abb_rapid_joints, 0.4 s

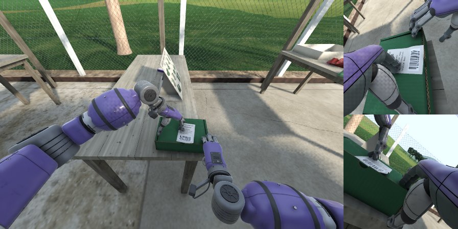R joints 57 51 -82 133 -38 -86 92, 437 -142 839, 58 -6 -81, 81 -8 58, 76, tips 15 2 124, 21 92 125, 5 93 125, -12 92 121. L joints 89 26 -63 91 73 -74 -12, 512 0 878, -11 9 -99, -35 93 13, 96, tips 15 12 123, 21 -105 125, 5 -94 126, -12 -106 122. Torso joints 405. Base. Head 0 43. Camera 177 0 1290, 73 0 -68, 0 -100 0
T_ROB_R: MoveAbsJ [56.9,51.2,-81.7,133.5,-37.8,-85.9,92.3], vmax, fine, tool0;
T_ROB_R: g_MoveTo 75.5;
T_ROB_R: Set_thumb [14.9,2.0,124.3];
T_ROB_R: Set_index [21.0,91.9,125.2];
T_ROB_R: Set_middle [4.6,93.1,125.5];
T_ROB_R: Set_ring [-12.4,92.1,121.3];
T_ROB_L: MoveAbsJ [88.6,25.8,-62.7,91.0,73.3,-74.2,-12.0], vmax, fine, tool0;
T_ROB_L: g_MoveTo 96.0;
T_ROB_L: Set_thumb [15.3,11.9,122.8];
T_ROB_L: Set_index [20.6,-104.5,124.6];
T_ROB_L: Set_middle [5.3,-93.8,126.0];
T_ROB_L: Set_ring [-12.0,-106.2,121.9];
Set_torso [404.9];
Set_base [0.0,0.0,0.0];
Set_head [-0.1,42.9];

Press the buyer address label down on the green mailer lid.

T_ROB_R: MoveAbsJ [56.9,51.3,-81.6,133.4,-37.2,-85.8,92.4], vmax, fine, tool0;
T_ROB_R: g_MoveTo 72.2;
T_ROB_R: Set_thumb [15.1,2.9,124.3];
T_ROB_R: Set_index [20.9,90.9,125.7];
T_ROB_R: Set_middle [3.6,87.0,124.5];
T_ROB_R: Set_ring [-12.3,92.5,121.4];
T_ROB_L: MoveAbsJ [90.1,19.0,-64.3,85.2,70.6,-74.3,-10.2], vmax, fine, tool0;
T_ROB_L: Set_thumb [15.2,12.0,122.8];
T_ROB_L: Set_index [20.6,-106.0,124.0];
T_ROB_L: Set_middle [0.7,-109.6,124.9];
Set_base [-0.1,-0.2,0.0];
